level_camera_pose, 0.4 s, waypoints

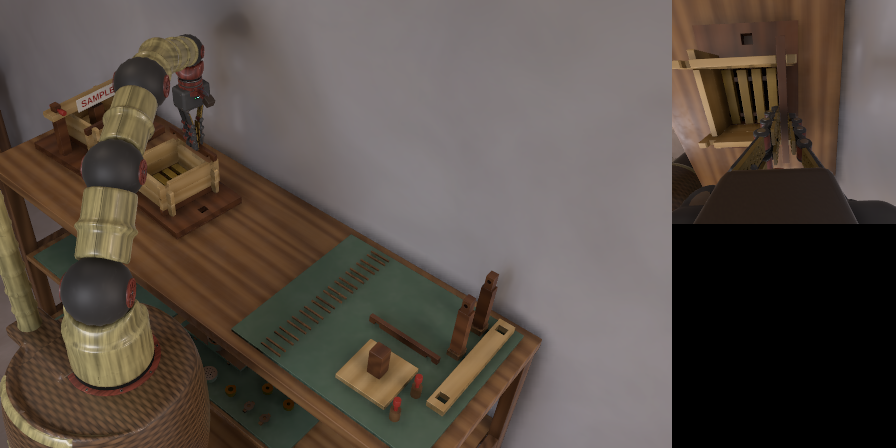R -331 1199 1702, 0 100 0, 69 0 73, 11. Base. Camera 2161, 3 66 75, 100 -5 0
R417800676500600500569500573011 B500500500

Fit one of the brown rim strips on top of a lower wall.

R417803675500600500569500573007
